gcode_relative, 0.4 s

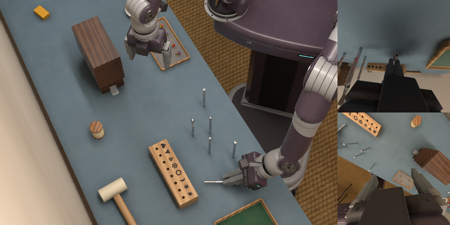R 299 -346 274, 0 0 -100, 0 -100 0, 94. L 490 -55 29, 22 -67 -71, 96 30 1, 6. Camera 1078 36 1546, -44 -19 -88, -31 95 -5

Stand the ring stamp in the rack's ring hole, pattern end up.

T2 G91 G1 X4.0 Y-15.8 Z41.6 A7.5 B-15.4 C-19.1 S0.3
